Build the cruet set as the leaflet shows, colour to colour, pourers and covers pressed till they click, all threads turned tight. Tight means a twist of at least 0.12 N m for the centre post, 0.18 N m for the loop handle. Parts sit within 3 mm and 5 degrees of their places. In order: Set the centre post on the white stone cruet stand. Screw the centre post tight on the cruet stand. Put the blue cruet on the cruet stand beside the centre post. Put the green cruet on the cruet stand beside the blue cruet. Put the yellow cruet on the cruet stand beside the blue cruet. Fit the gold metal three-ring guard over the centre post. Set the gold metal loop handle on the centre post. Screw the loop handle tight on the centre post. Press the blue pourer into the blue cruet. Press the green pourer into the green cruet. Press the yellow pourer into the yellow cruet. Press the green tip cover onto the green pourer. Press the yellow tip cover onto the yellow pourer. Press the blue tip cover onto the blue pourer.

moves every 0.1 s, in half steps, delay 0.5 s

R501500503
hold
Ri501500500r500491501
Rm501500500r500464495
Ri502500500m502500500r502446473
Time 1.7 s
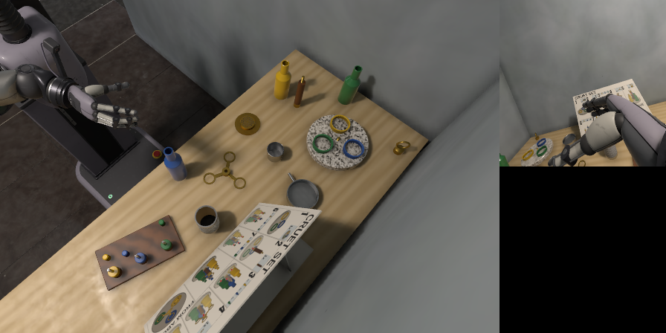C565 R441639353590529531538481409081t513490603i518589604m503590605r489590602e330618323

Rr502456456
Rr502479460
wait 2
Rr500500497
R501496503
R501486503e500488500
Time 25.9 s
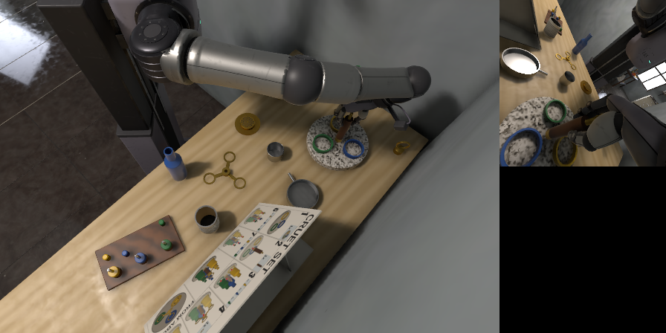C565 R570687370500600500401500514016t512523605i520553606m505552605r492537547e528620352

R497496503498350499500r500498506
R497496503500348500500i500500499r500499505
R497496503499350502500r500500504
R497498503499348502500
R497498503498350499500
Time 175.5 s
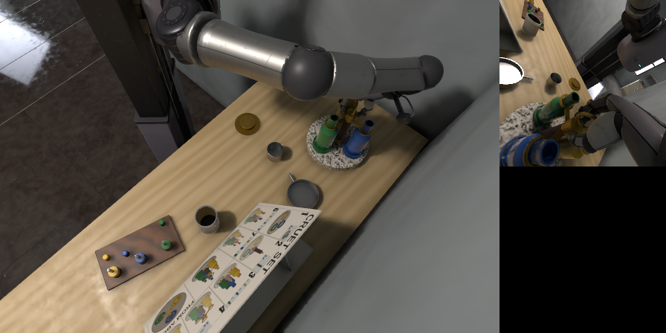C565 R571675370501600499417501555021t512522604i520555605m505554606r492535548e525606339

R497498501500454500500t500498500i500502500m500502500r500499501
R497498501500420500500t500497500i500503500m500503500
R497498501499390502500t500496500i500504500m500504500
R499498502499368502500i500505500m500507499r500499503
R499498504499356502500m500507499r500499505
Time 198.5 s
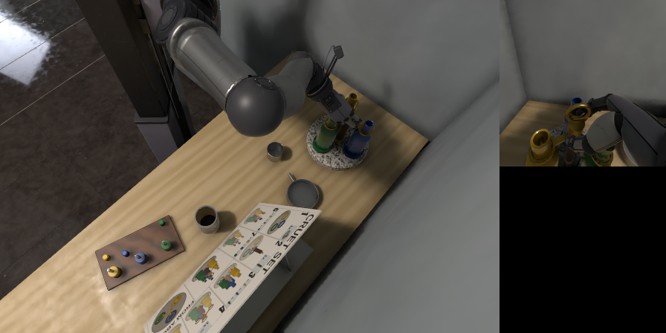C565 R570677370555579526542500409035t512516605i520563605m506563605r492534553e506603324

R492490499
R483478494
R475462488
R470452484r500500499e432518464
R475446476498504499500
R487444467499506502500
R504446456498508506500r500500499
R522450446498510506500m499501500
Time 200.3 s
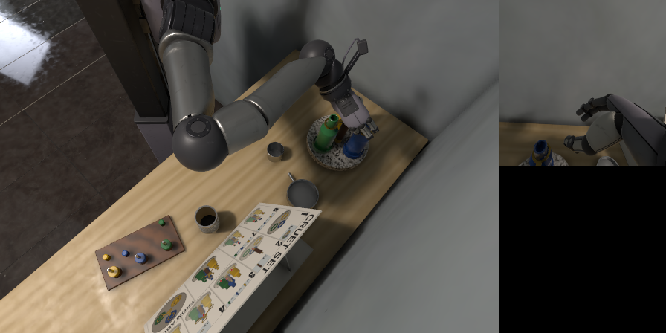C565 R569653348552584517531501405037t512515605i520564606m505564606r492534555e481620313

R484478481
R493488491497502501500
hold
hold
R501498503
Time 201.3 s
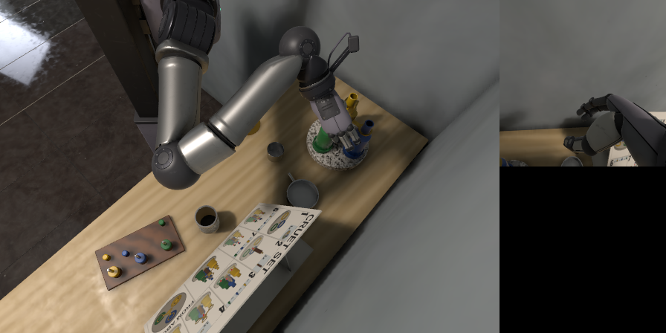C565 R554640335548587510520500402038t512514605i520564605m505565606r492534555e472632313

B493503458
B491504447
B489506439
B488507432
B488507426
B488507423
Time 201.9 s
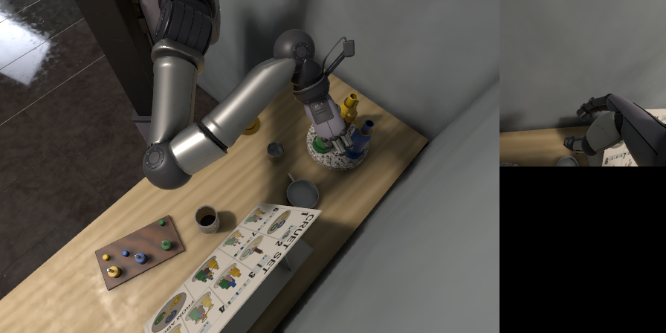C565 R547640330548587507514500401038t512514605i520564605m505565606r492534555e461632313

B487507422
B487507424
B487507427
B488507432
B490506439
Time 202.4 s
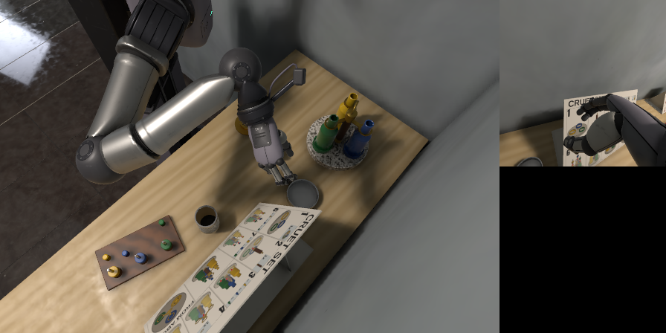C565 R515640314549587495490500401038t512514605i520564605m505565606r492534555e427632319

B492505448
B493504459
B495502470
B497501483
hold
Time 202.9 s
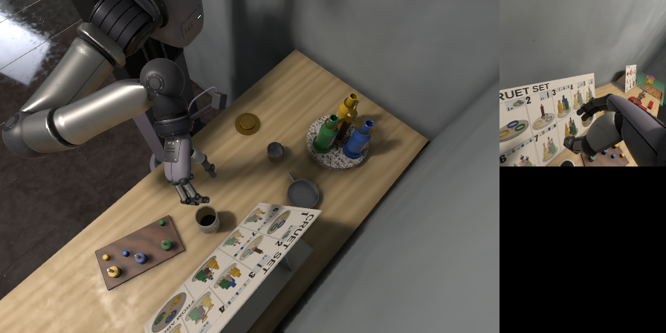C565 R477640305546587482463500407038t512514605i520564605m505565606r492534555e394632333

hold
hold
hold
hold
R497492501
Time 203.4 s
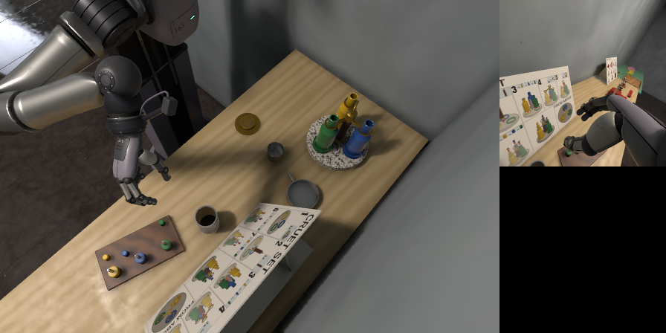C565 R460640304543587477453500412038t512514605i520564605m505565606r492534555e384632340

R494488498500502500500
R486500492501506503500
R476520489501512503500i500501500
R466550483503518503500
R457574479502524505500t500499500m500501500
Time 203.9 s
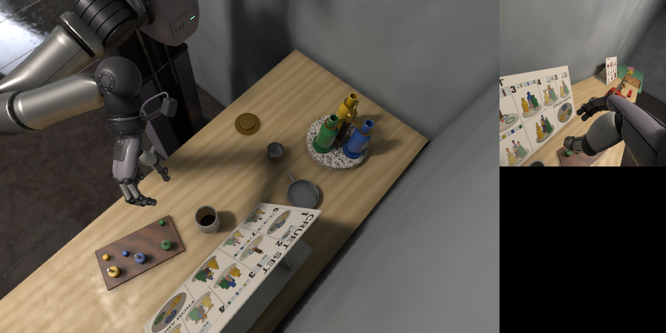C565 R461640304543587477453500412038t512514605i520564605m505565606r492534555e384632340

R449594476504530506500
R445608475504534506500
R444614472506536507500
R444618472506536507500i500501500
R444618472506538507500
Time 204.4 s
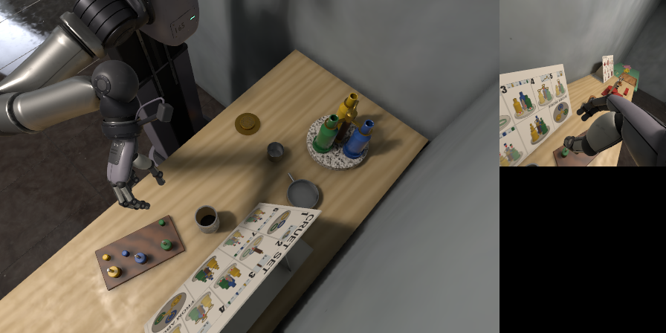C565 R457644302540588475447500415039t512514605i520565605m505565606r492534555e382636343

R444618472506538507500t500499500m500501500
R447618471506536507500e499506504
R451618471506536507500e507502492
R461610472505532504500
R473596475505528504500
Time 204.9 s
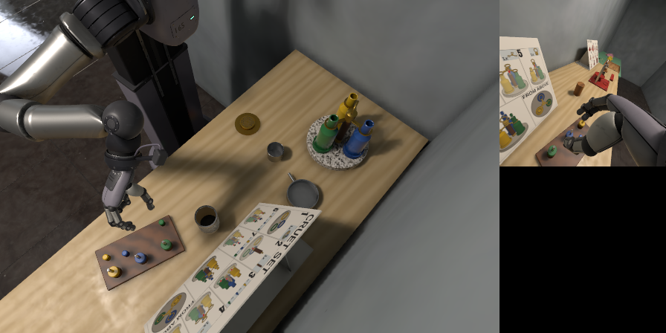C565 R445666296530591470429501430040t512513605i520566605m505566606r492534555e378641349

R484576479503520503500
R493554485
R497530490
hold
hold
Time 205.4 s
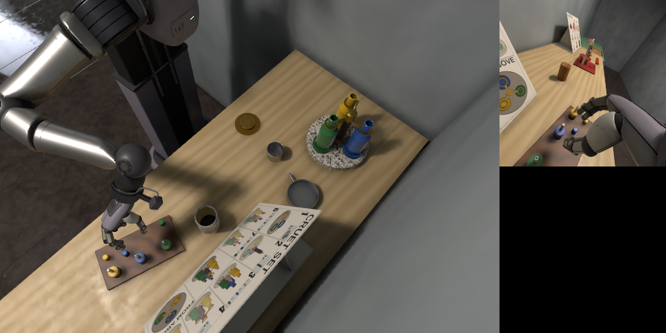C565 R435689290519593468414500449041t512512605i520566605m505567606r492534555e380641347

R502500501
hold
hold
R505514498
R507528492t500501500m500499500
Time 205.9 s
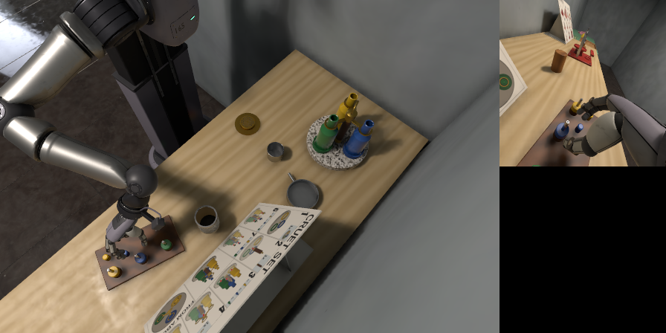C565 R433698288516593468411500455041t512512605i520566605m505567606r492534555e382638343

R509540488t501506499i499497500m500497499e528474470
R508542484t500504500i500497500m500496500
R506540485t500504500i500498500m500498500
R507534488t501509499i500495500m500495499r500500498
R507524494t500503500i500498500m500498500r499500500
Rt501509498i499495499m500495499r500500499
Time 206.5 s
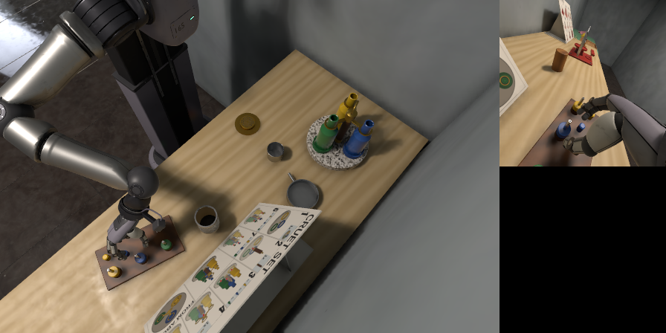C565 R434701287516593468411500455041t512513605i520566605m505566606r492534555e385635340

Rt499496500i500501500m500501500r500500501
Rt500501500i500497500m500497500
Rt499501501i500497501m500496501
Rt500502501m500496501
Rt500503500i500495500m500495500
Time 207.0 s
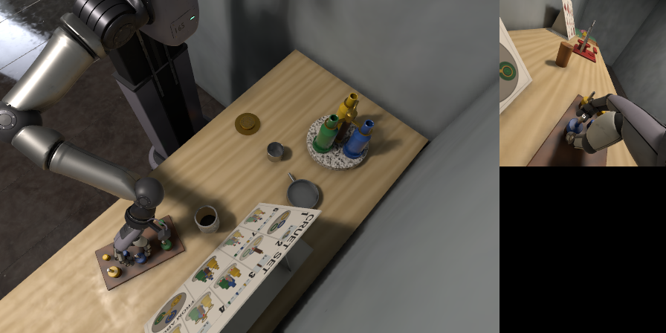C565 R435708284516593468411500455027t513521604i520561605m505561605r491534555e387640340

Rt500499500i500494500m501500500
R502500501t500501500i500498500m500499500
Rt501508498i500497499m500496498r500500499
Rt501516496i499494498m500492497r500500497
Rt501514496
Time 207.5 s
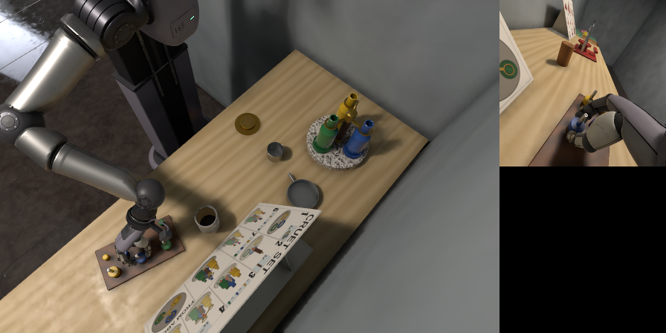C565 R435708284516593468411500455023t513522605i520557606m505557606r492534555e387640340

Ri499493498
Rr500500498
Rr500500498
Rr500500498
hold
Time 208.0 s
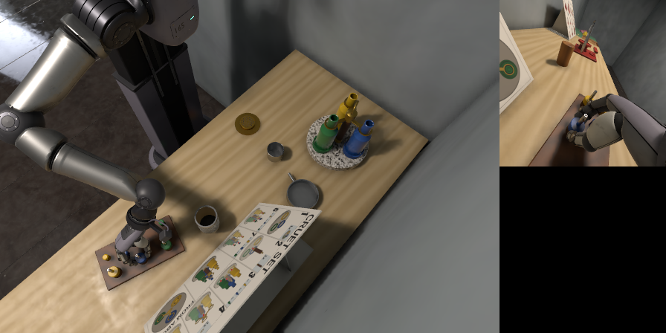C565 R435709284516593468411500455020t513524604i520555606m505556605r492534554e387640340

Rr500500498
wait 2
R499484502r500501498
R499468502
R499454502500496500500e497436486
R506450502500490500500e487464501
R507448503500486500500r500501499e476498519
R507442503500482500500e465530536
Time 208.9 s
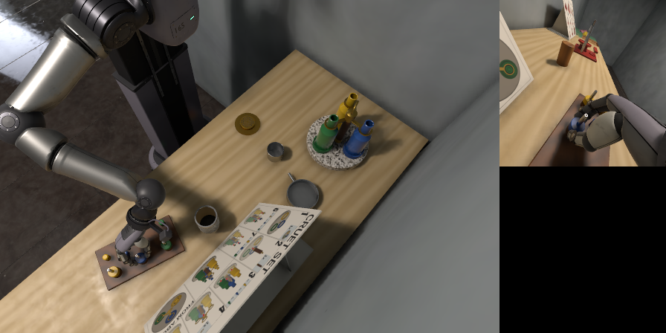C565 R435709284516593468411500455019t513524604i520555605m506556605r492534549e387640340

R506426502500472500500
R509412504500462500500
R515404506499456502500t502514496r500501500
R524404509497452501500t502515495i499492497m499492497
R536408512497452501500t502515496i499493498
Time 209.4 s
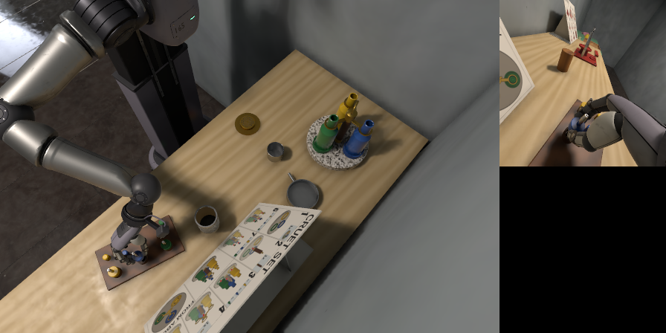C565 R436700284518593469413500451019t513524604i520555605m506556605r492535547e384635341

R548414514498450499500t501512497i499494498m499493498
R562424517500450500500
R571432521500450500500
R579438523500450500500
R581442524500450500500
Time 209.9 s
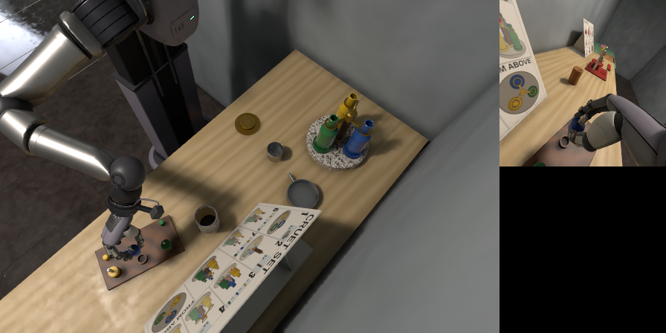C565 R439683285526593475429500429019t513524604i520555605m505556605r492536547e377641349

R581442524500450500500
R581444524500450500500
R583444525500450500500
R583444525500452500500
R583444525500452500500
